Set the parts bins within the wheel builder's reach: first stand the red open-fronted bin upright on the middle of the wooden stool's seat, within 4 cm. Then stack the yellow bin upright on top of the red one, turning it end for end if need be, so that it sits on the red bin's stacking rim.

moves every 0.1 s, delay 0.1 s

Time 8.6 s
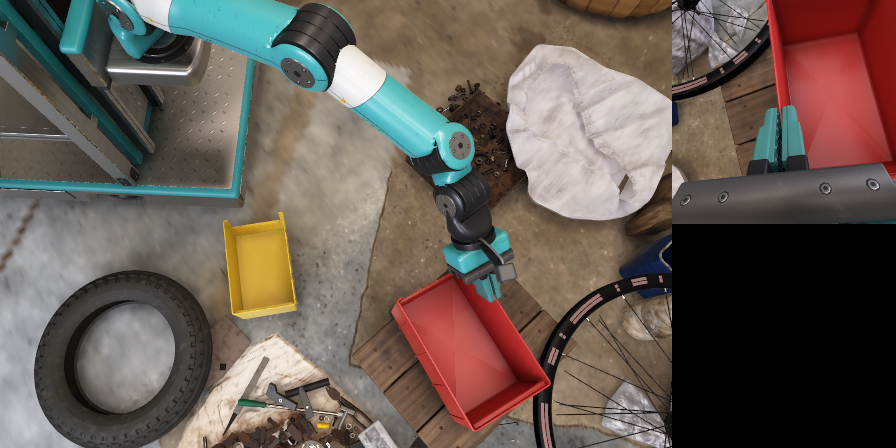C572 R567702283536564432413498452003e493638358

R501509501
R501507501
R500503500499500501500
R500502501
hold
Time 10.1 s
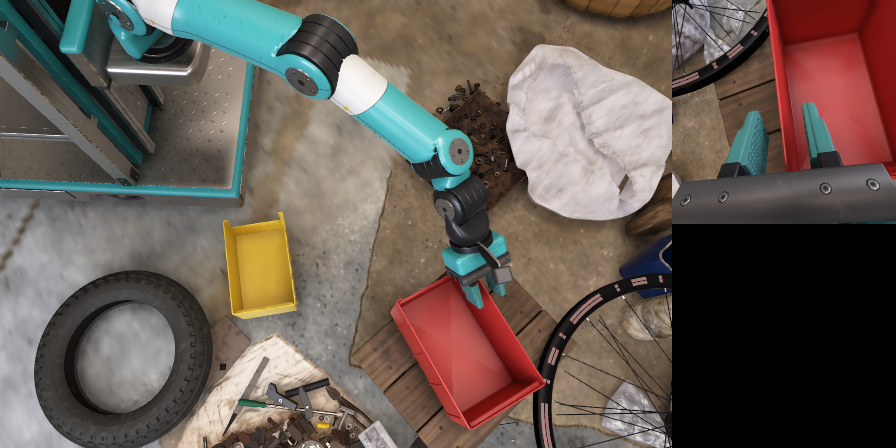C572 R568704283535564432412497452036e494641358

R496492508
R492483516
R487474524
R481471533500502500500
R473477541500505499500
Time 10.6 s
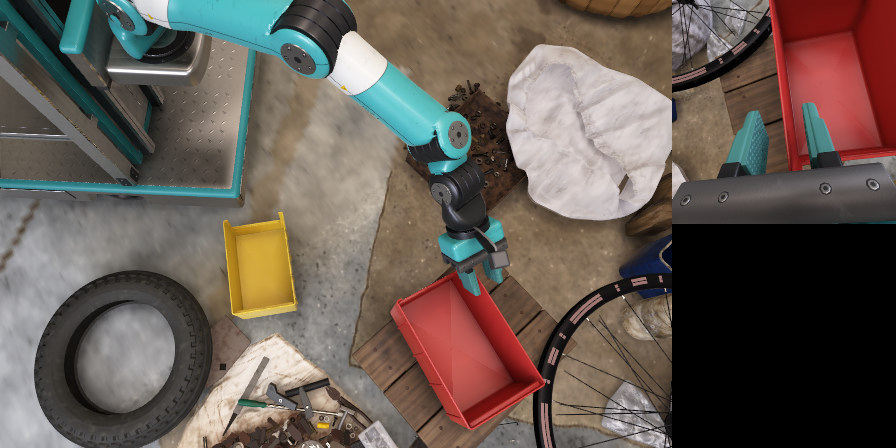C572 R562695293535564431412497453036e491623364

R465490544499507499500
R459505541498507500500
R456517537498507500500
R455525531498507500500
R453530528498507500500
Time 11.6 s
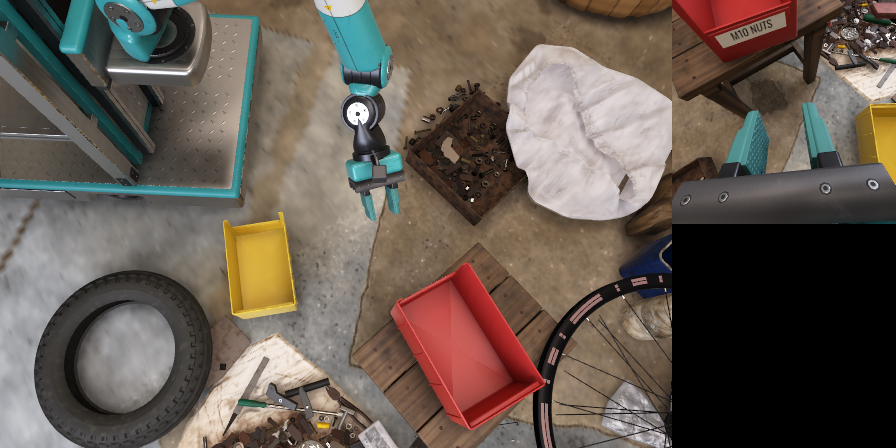C572 R519715325520559422404496472036e496618383

R454537519499504501500
R454538518499504501500
R455539517
R455539516500503500500
R456539515500503500500
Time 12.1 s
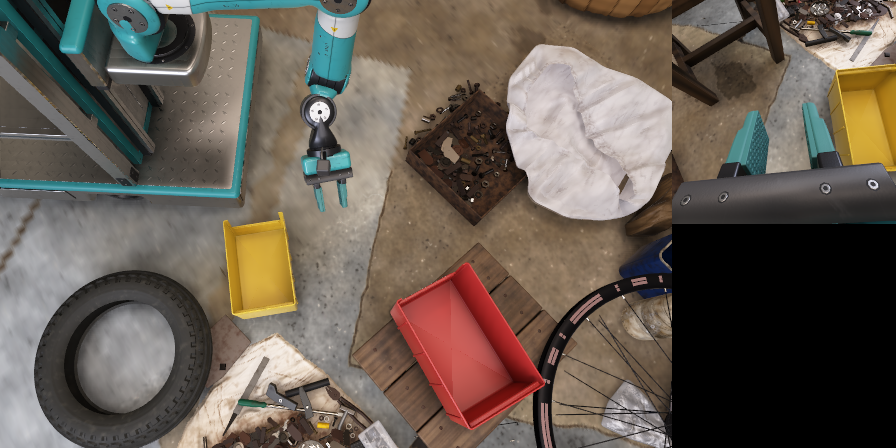C572 R493737336515558420402495478036e504642391

R456541514500503500500
R459540512500503499500
R462538509
R470533506500501499500
R478525504500501499500
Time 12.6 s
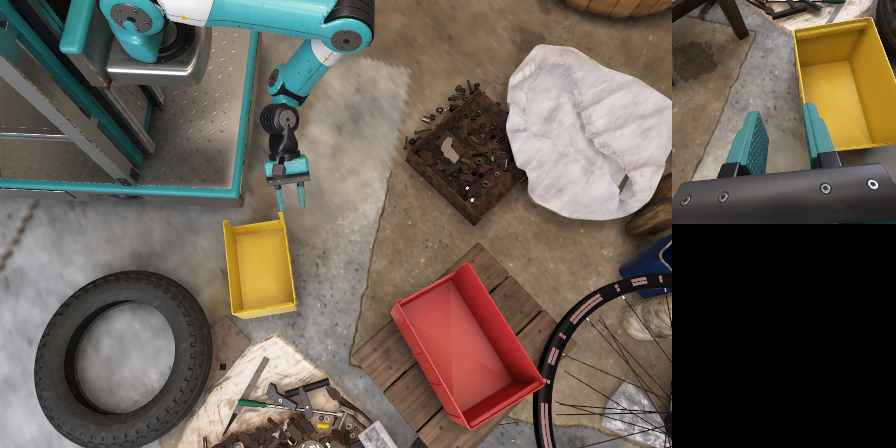C572 R473756342512557419402496482036e503674400

R485517502500501499500
R494508501
hold
hold
R501506493
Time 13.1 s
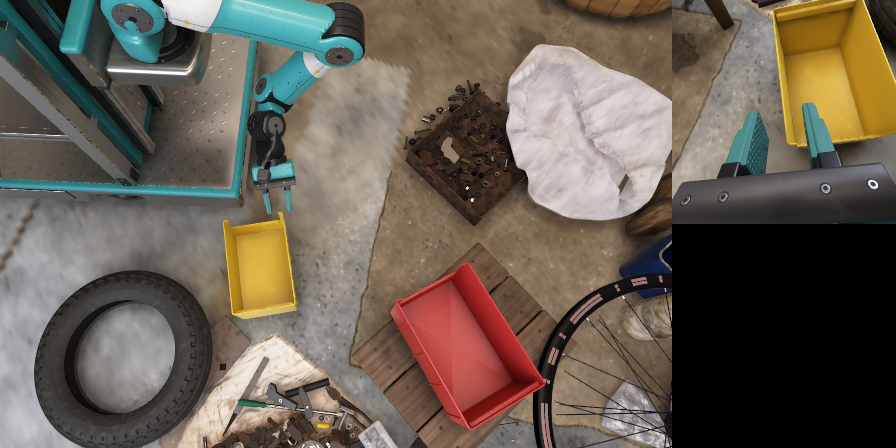C572 R468762343512557419401497483036e502680401

R503514487
R504520483
R504522483500501500500
R504522484
R503520487500500500488
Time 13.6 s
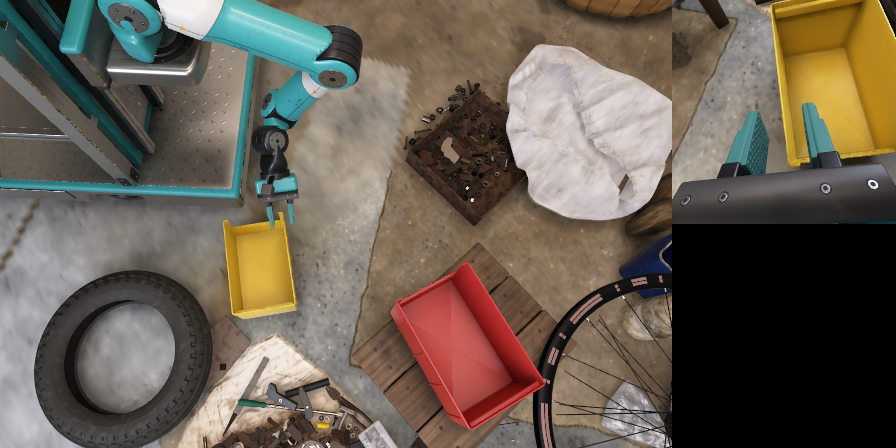C572 R470771335511557419401497484036e499686387

R502517490
R501514493
R501507496
hold
R500500500
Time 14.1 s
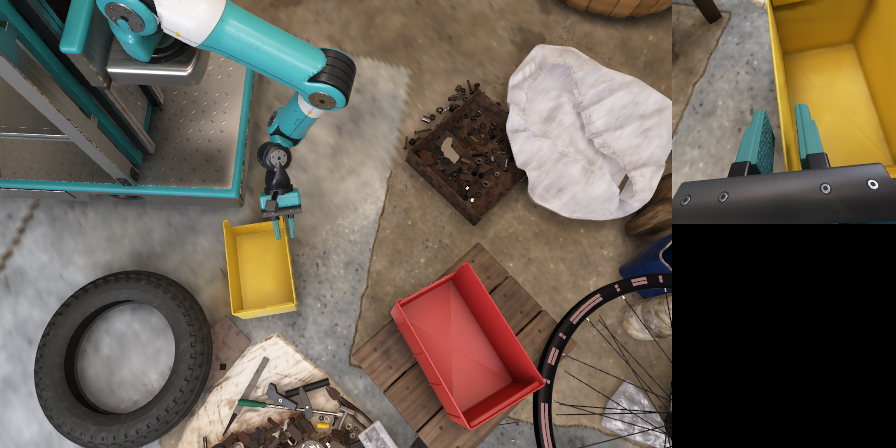C572 R471778331512557419401497484024e496689382

R500500501500500500476
hold
hold
hold
R499498499
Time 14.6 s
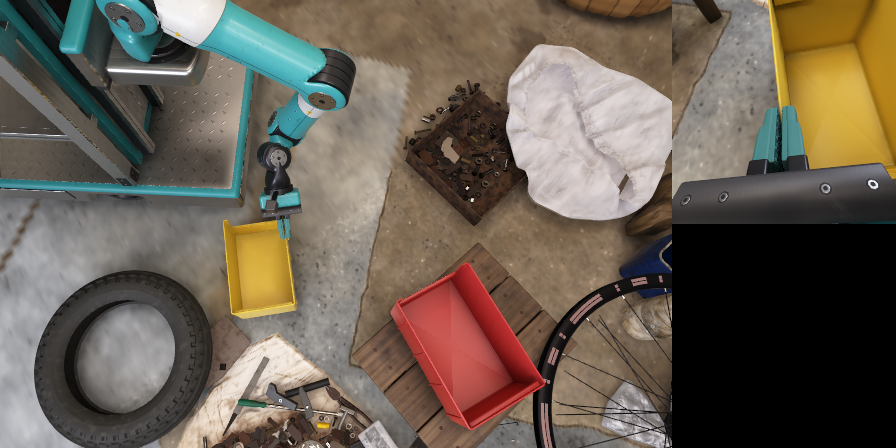C572 R471778331512557419401498484003e496689383

R499490499
R500478500
R501464500
R503453499
R507448495499501501500
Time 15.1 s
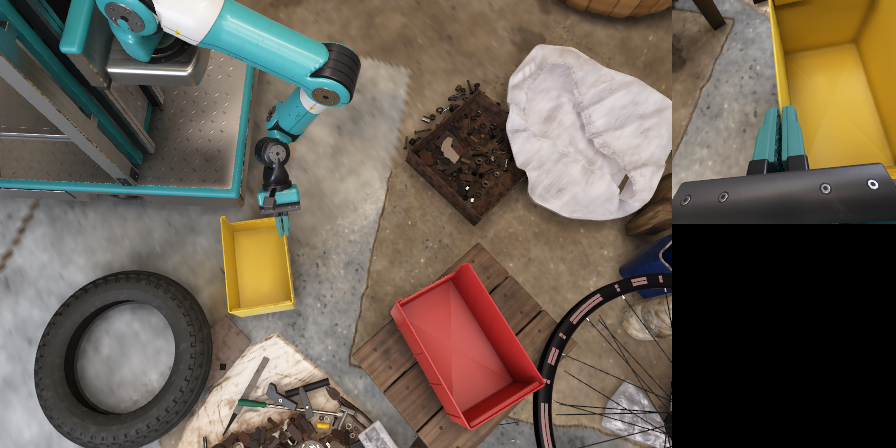C572 R471764331512558419401498484003e500677381

R511449492499503501500
R512457491
R511468492499502500500
R506484495
hold
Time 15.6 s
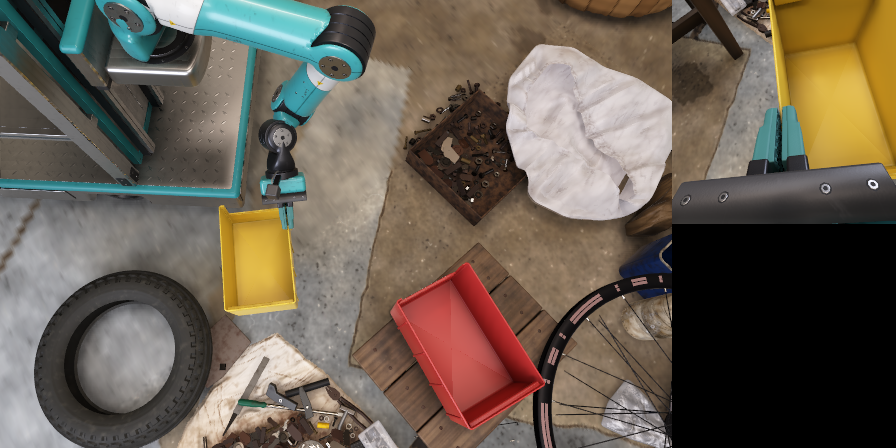C572 R476745327509559419401498488003e502654377

hold
R500500500498500501500
hold
hold
R504490498499500501500
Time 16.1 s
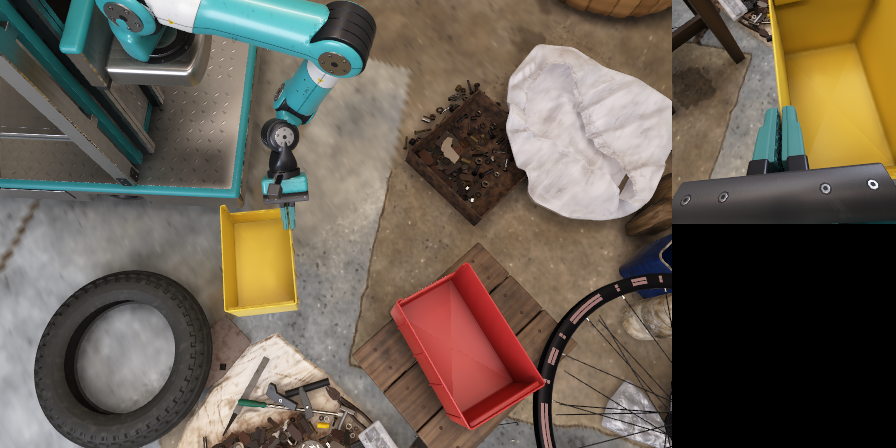C572 R476745327508558419401498488003e503655378

R508480494
R513469490499501501500
R517459487498502501500
R521452486498502500500
R523447484499502500500
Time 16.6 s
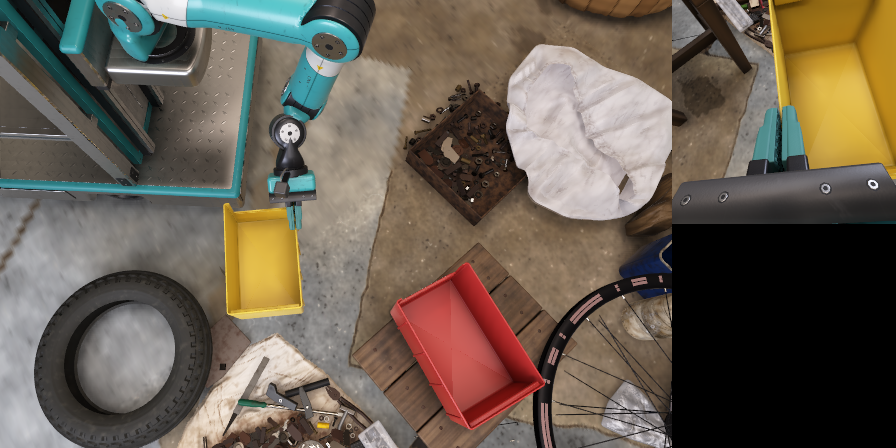C572 R482730323506557418401497490003e498632374

R523446483
R523447483498501500500
R524448483
R526446482
R525448482
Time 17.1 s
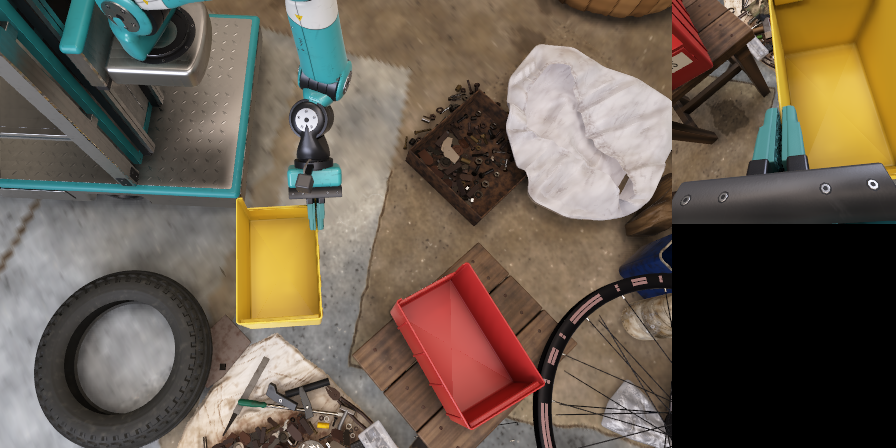C572 R496700313504557418400497493003e483602374

R526449482499498500500
R528450482
R531450481498497501500
R535452481498495501500
R538456481498494500500
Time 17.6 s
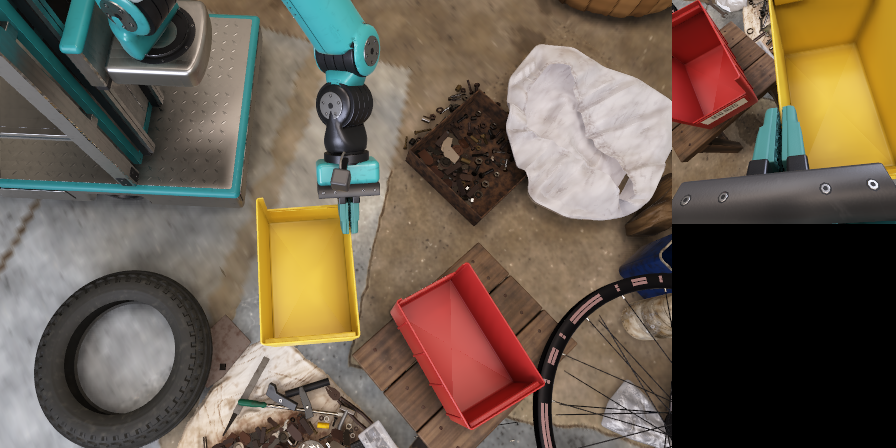C572 R512674303508557418401497488003e471589376

R544463480498493500500
R549470480498491500500
R554478481499488500500
R556487482500486500500
R559495482499486500500
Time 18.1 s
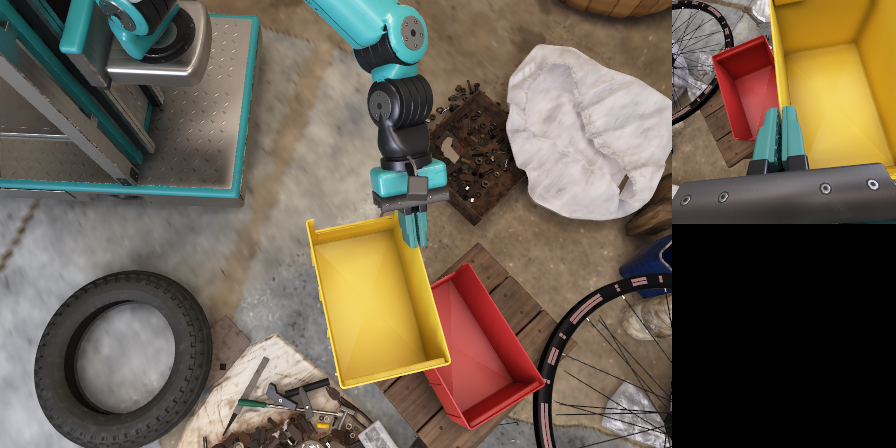C572 R538659292523558422405497470003e475594371

R558500483499486500500
R556507485499485500500
R547512487499487500500
R532520491498491500500
R518524496498495500500
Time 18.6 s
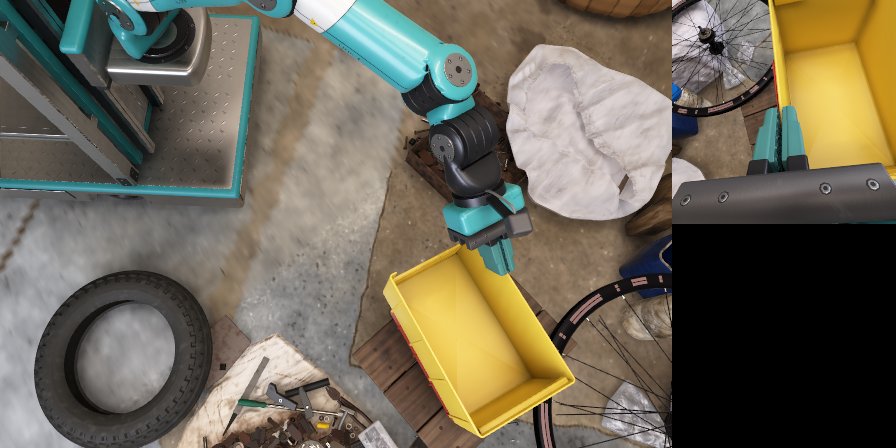C572 R563662285540558429414497450003e485612363

R507522499
R502516500
R500511501
R500508501
hold
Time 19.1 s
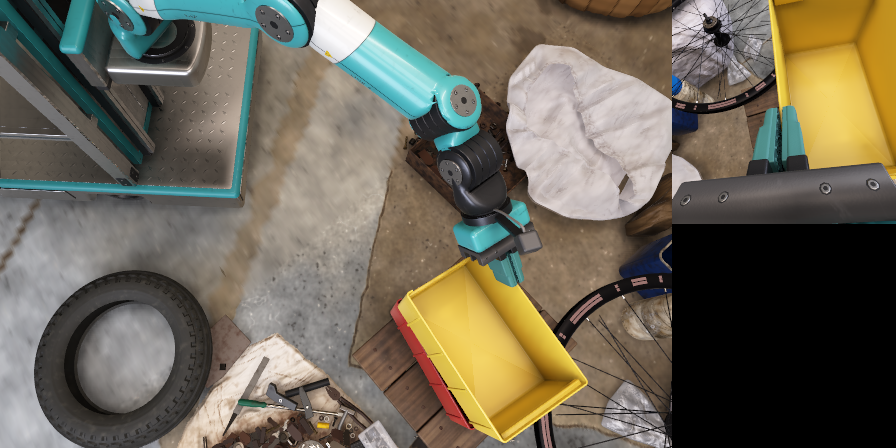C572 R566672284542557429415497448003e487617362

hold
hold
R499502500501500500533
hold
hold
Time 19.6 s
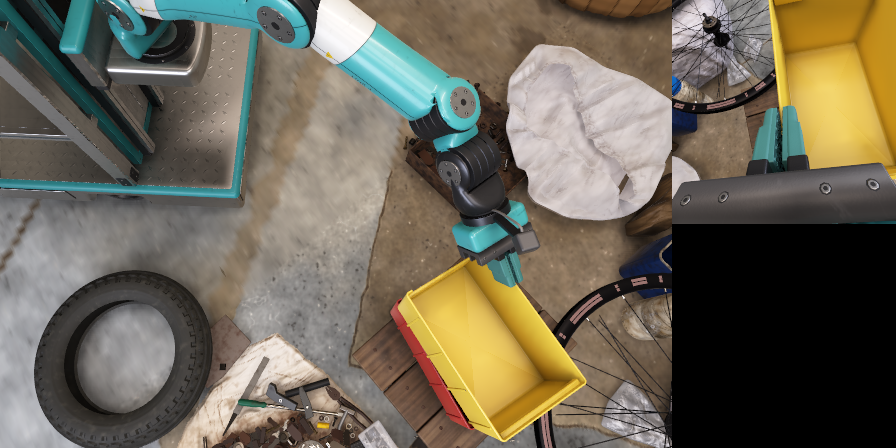C572 R566673284542557429415497448023e487617362

hold
R499496503
R496490507
R491481514
R486475520
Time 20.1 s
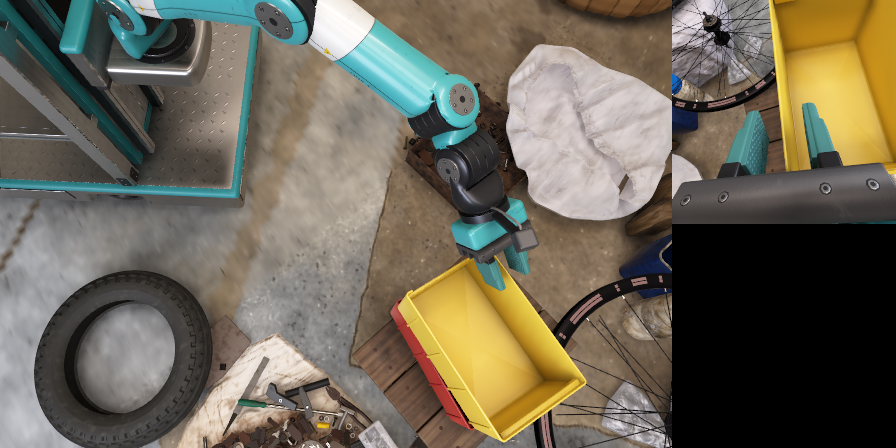C572 R564669287542557429415497448036e485612364

R480471527500500500540
R474473533500500500540
R472476535500500500540
R472480533501500501522
R477486526
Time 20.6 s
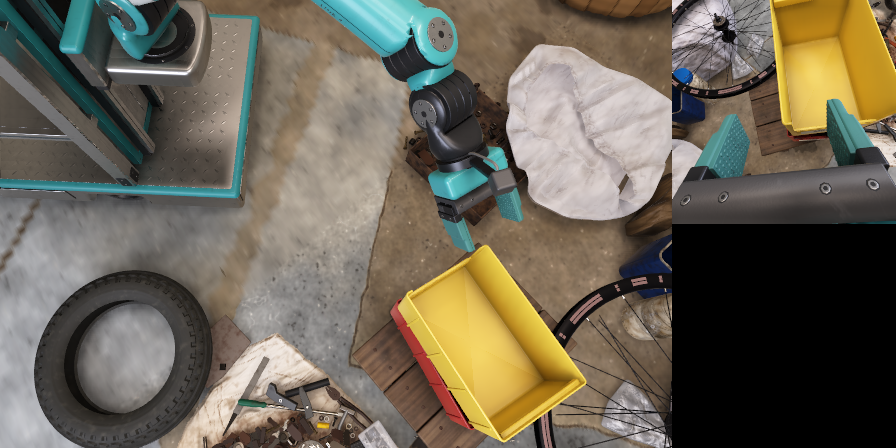C572 R551656304542557429415497447094e473591375

R483490519
R490494512500500500500
hold
hold
hold
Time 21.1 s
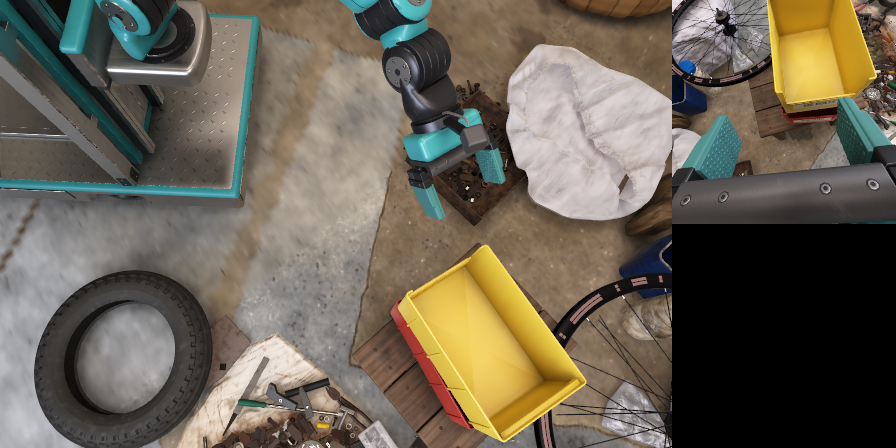C572 R546653310542557430415497447094e469586379

hold
hold
hold
hold
hold
